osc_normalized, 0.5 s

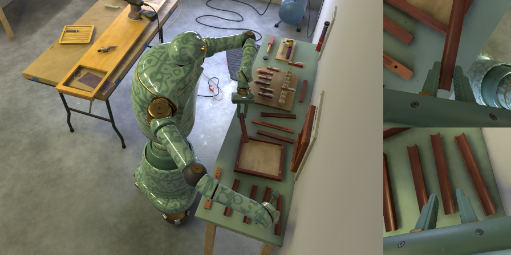R 612 -392 71, 3 52 -85, 100 -4 1, 31. L 394 95 82, 15 -41 -90, -93 -37 1, 23. Camera 534 -1089 1361, -21 61 -76, 94 33 0

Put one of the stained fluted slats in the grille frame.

[0.000, 0.000, 0.000, 0.000, 0.000, 0.000, 0.44, 0.085, -0.192, 0.025, 0.021, 0.022, 0.545, 0.77]
